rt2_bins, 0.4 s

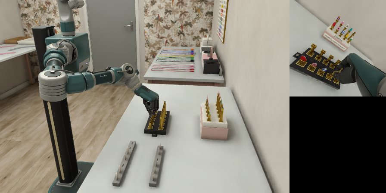R 533 -226 80, 6 -1 -100, 99 -9 7, 0, tips 15 41 124, 16 55 125, 6 44 71, -9 41 63, -21 39 57. Base. Camera 685 -1215 579, -17 91 -39, 98 17 -2

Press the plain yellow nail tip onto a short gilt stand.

0 127 128 122 127 123 128 255 128 127 128 129 127 127 128 128 127 128 128 128 128 128 128 128 128 128
